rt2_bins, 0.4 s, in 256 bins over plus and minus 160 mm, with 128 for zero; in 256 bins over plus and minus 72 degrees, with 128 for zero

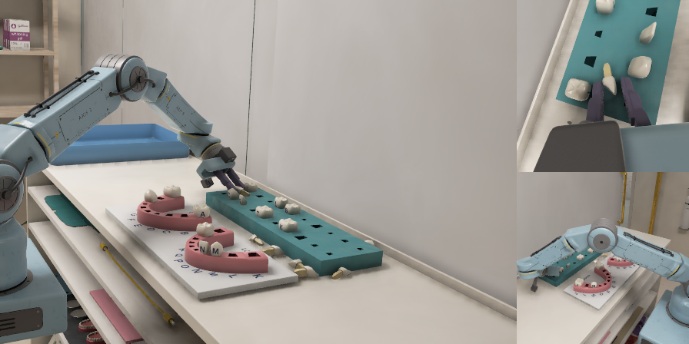R 685 194 50, 31 -73 -61, -92 -40 0, 24. Base. Camera -87 -1200 471, 50 84 -23, 87 -50 6

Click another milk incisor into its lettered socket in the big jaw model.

0 128 127 127 128 128 128 169 128 128 128
